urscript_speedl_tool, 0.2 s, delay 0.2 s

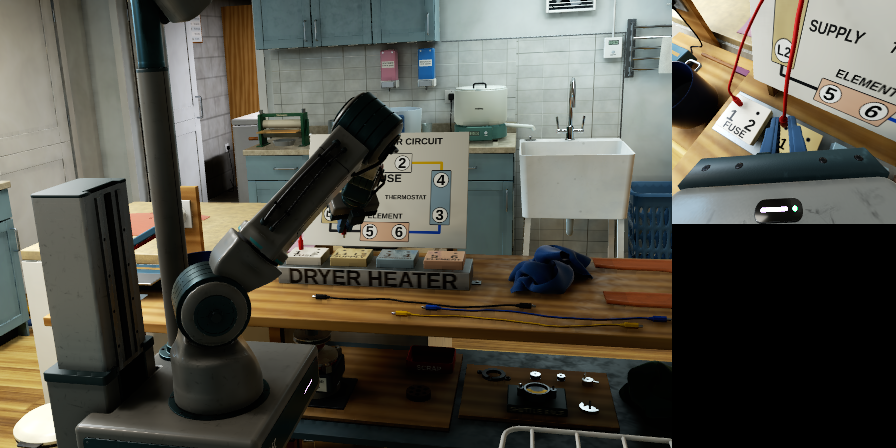R 0 427 1639, -22 72 66, 95 0 31, 11. Base. Camera 556, -1 25 97, 100 5 0

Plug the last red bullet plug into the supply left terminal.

speedl(in_tool([-0.020, 0.002, 0.020, 0.00, 0.00, 0.00]), a=5)
rq_move(242)
set_base([0.000, 0.000, 0.00])
